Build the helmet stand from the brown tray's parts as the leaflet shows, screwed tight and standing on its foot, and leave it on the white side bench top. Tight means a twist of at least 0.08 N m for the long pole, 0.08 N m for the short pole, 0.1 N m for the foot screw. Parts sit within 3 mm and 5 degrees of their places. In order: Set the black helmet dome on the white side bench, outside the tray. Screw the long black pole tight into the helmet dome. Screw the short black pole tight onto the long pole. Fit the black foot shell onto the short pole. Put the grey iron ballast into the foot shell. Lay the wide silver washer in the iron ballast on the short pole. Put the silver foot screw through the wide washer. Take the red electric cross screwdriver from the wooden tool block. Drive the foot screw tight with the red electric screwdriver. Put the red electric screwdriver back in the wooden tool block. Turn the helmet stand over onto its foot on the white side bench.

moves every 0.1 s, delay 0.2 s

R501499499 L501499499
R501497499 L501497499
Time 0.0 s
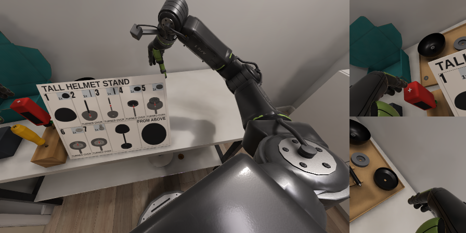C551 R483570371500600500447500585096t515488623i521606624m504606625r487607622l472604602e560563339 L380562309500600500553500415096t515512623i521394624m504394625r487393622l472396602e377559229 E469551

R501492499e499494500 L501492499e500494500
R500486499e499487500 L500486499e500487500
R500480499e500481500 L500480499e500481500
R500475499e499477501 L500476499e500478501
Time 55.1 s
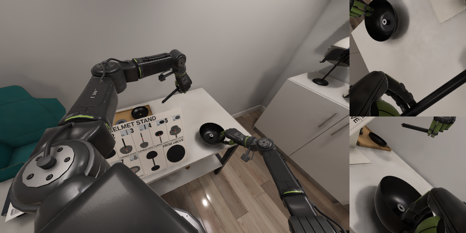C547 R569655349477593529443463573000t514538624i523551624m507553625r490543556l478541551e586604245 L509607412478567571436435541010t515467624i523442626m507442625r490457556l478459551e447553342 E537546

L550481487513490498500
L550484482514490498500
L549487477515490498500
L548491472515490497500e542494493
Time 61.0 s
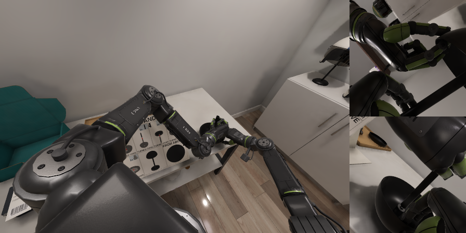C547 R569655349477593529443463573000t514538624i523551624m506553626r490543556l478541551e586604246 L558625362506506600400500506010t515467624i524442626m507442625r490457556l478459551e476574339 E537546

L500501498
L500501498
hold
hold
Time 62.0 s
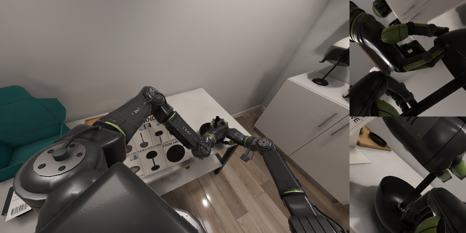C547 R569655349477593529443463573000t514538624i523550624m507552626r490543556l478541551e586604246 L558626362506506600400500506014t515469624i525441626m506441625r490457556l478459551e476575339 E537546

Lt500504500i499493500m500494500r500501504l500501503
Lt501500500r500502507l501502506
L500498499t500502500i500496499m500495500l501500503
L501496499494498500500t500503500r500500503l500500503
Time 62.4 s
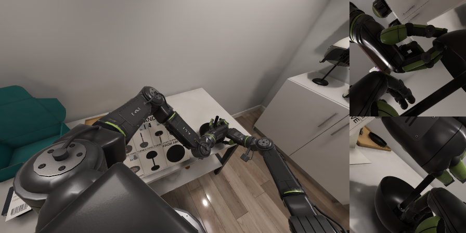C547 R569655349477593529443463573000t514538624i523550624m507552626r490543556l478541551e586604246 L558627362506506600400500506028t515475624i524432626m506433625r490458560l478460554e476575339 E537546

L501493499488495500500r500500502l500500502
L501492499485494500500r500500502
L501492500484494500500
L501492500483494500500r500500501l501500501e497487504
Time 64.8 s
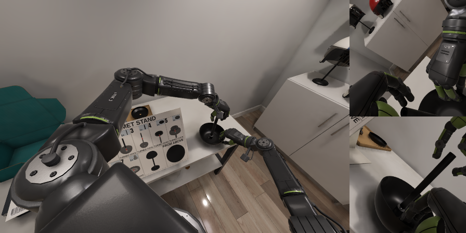C547 R569655349477593529443463573000t514538624i523550624m507552626r490543556l478541551e586604246 L558623363498599510404501473034t515478624i524429625m506429625r490459566l479460559e461559343 E537546

L500499499
hold
hold
hold
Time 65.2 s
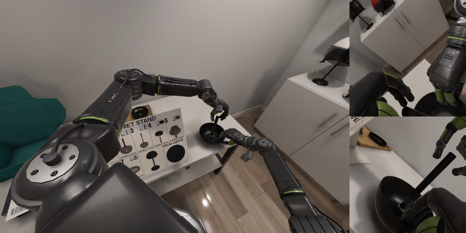C547 R569655349477593529443463573000t514538624i523550624m507552626r490543556l478541551e586604245 L558623363500600500404500471034t515478624i524429625m506429625r490459566l479460559e461561343 E537546

hold
L499500496t500496500i500504500m500505500
L498502494500499500500t500490500i500510500m500511500
L498502495499490500500t500489500i500511500m500512500
L499500497500482500500t500491500i500509500m500505500
L500498498500485500500t500497500i500504500m500504500e504497500
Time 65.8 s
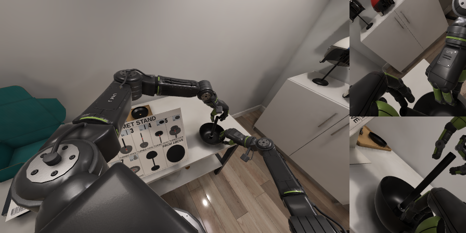C547 R569655349477593529443463573000t514538624i523550624m507552626r490543556l478541551e586604246 L558624362500600500405500470025t515474624i524433625m506434625r490459566l479460559e460561343 E537546

Lt500501500i500499500m500501500
L501499499t501497498i499500499m500504498r500500499
Lt501493498i499502499m500504498r500500497l500500497
Lt501495499i500502500m500503499
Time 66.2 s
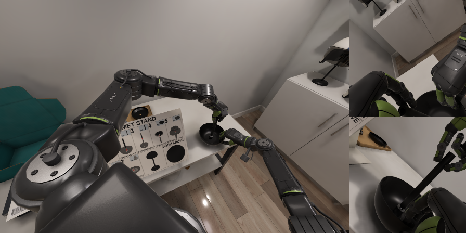C547 R569655349477593529443463573000t514538624i523550624m507552626r490543556l478541551e586604246 L557625362500600500412500453012t515468625i524441625m506440626r490459566l479460559e461560343 E537546

Lt500496499i500501500r500500497
L500498498501502500500t500495499i500502500m500504499r500500497l500500498
L500498498501513500500t500493498m500505498l501499498e503494501
Rt502512496i499495498m499494497 L500498499500526500500i499502499r500500497l501499498
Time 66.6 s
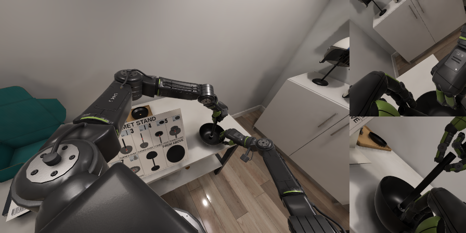C547 R569656349477593529443463573000t514538624i523550624m507552626r490543556l478541551e586604246 L557625362500600500412500453010t515466624i523442625m506441625r490460563l479460556e461561343 E537546

L499498499500531500500t500491498i499503499m500506498l500499498
L499498499500533500500i499504499r500499497l500500498
L500498499501534500500t500490497m499507497l500500498e512525497
L501498499501536500500t500488496i500505498r500499498l500499498e518531494
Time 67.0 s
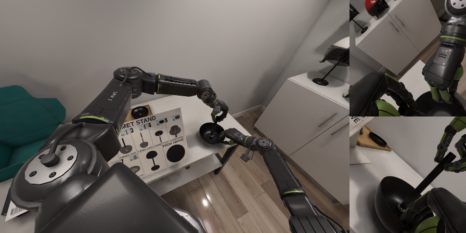C547 R569655349477593529443463573000t515538624i524550624m506552625r490543556l478541551e586604245 L557624362500600500402500482009t516466624i523442625m506441625r490460559l479459554e461559344 E537546

L500499499500540500500t499488496
L499499499500545500500t499489496r499499499
L500498498501544500500i499504499
L500498499501539500500
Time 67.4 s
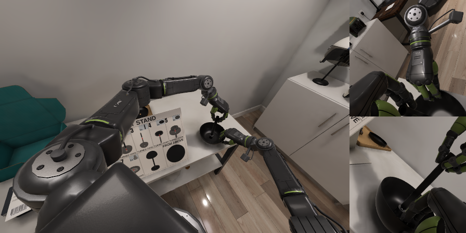C547 R569655349477593529443463573000t515538624i524550624m506552625r490543556l478541551e586604245 L557624362500600500406500535008t516465624i524443624m505442625r490458557l478458551e468569341 E537546

L499498499501530500500t499494498i499502499m500504498
L499498498501516500500t500499500i500500499m500501500
L499498498501505501500t500502500i500498500m500498500
L498498499t500504500i501496500m500496500
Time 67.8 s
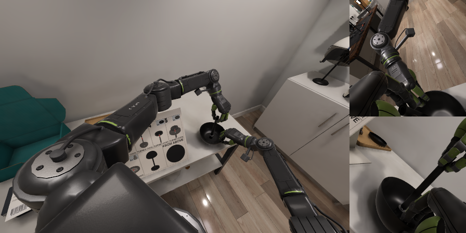C547 R569655349477593529443463573000t515538624i524551624m506552625r490543556l478541551e586604245 L557624362501600499440501580008t516465624i523443625m505442625r490458556l478458551e487569337 E537546

L498498499501493501500t500504500i500496500m500495500
L499499498501479500500
L499500498500468500500t500502500i500497501m500497500r500500502l500501501
L499499497499463499500t499501500r501502506l500500503e456503510
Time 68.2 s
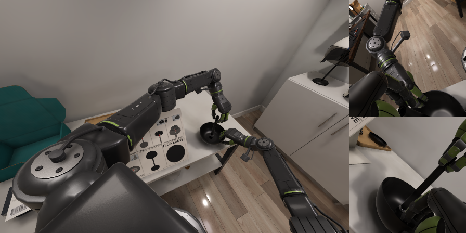C547 R569655349477593529443463573000t515538624i524551624m506552625r490543556l478541551e586604245 L557624362500600500440500580016t516469624i524439624m505438625r490458556l478458551e488568337 E537546

L500498497500460499500t499501500i500498501m501499500l500501504
L500498497500457500500i500498500r500501503
L500499497500458500500r500500502l501503504
L501499498500462499500i500499500r500500502l501502503
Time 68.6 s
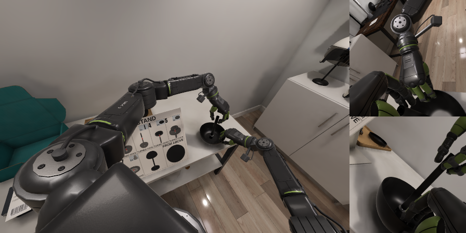C547 R569655349477593529443463573000t515538624i524551624m506552625r490543556l478541551e586604245 L557624362500600500408500540020t516471624i524436625m506435625r490460561l478459554e469570341 E537546

L501499498500464499500r500500502l501501503
L501499497499463500500r500500502
L501498497499463500500r500500502
L501499498500462500500
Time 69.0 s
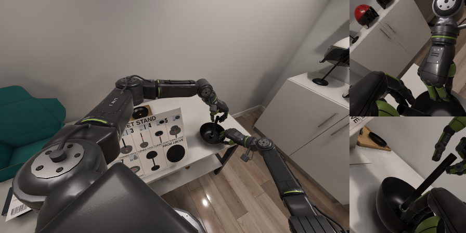C547 R569655349477593529443463573000t515538624i524551624m506552625r490543556l478541551e586604246 L557625362500600501402500483021t516471624i524435625m506435625r490460564l479461558e460566343 E537546

L501499500500457500500
L501499500500451500500l500500501
L501498500501447500500
L502498500501444501500
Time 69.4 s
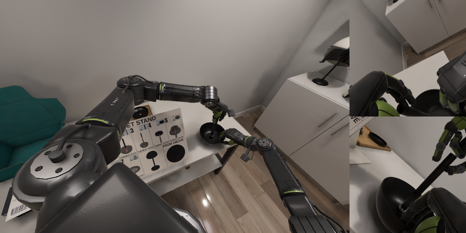C547 R569655349477593529443463573000t515538624i524551624m506552625r490543556l478541551e586604246 L557625362500600499427500432022t516471624i524435625m506435626r490460566l479461559e463567342 E537546

L501499500500443501500e551506488
L500499500500442501500
L499498500500442501500
L499499499500442501500
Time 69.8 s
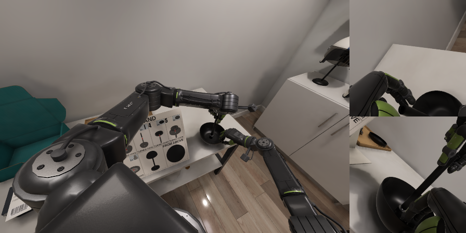C547 R569655349477593529443463573000t515538624i524551624m506552625r490543556l478541551e586604246 L558624362501600500498500400022t516471624i524435625m506435626r490460566l479461560e480570339 E537546

L499500499500447501500t499496500i500505500m500505500
L499499499500456500500
L498499499500463500500t500496500i500505500m500506500e538490475
L498499498500470500500t500496500i500504500
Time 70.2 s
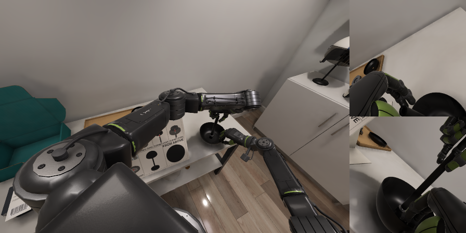C547 R569655349477593529443463573000t515538624i524551624m506552625r490543556l478541551e586604245 L558624363501600501572500431020t515470624i524436625m506436626r490460566l479461560e501573330 E537546

L498498498500484500500t500499500i500501500m500501499
Lt501494498i499502499m500503498r500500499l500499499
Lt501489496i499504498m499506497r500500497l501500497
Rt500511497i498493498m499495498 L498498499500500500500t502487496i499505498m499507497l501500497
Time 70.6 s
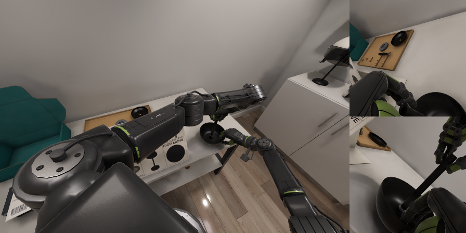C547 R569655349477593529443463573000t515538624i524551624m506552625r490543556l478541551e586604246 L557625363500600500594500466012t515468625i524441625m506440626r490460566l479461560e512570322 E537546

Lt501490497i499503499m500506498r500500497l501500497
Lt501493498m500505498r500500497l500500497
Lr500500497
Lr500500497l500500498
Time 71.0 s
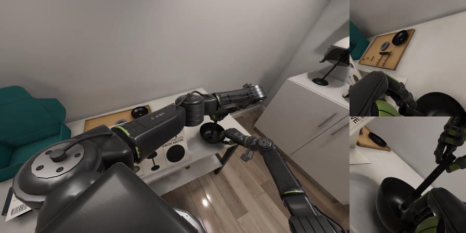C547 R569655349477593530443463573000t514538624i524550625m506552626r490543556l478541551e586604246 L557625363500600500594500467009t515466624i523443624m506441625r490460563l479461557e513569321 E537546

L497498499t500492498i500503499r500500497l500499498
hold
hold
L498498499r499499499l500499498
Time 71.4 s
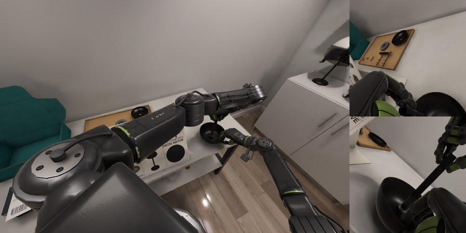C547 R569655349477593529443463573000t514538624i524550625m506552626r490543556l478541551e586604246 L557624363500600500594500467009t515466624i523443624m506441625r491460559l479461553e512570321 E537546

hold
L498498499500501500500
L499498499500512500500r500499499l500499499
L499498498500526500500e475504519
L498499498500535500500
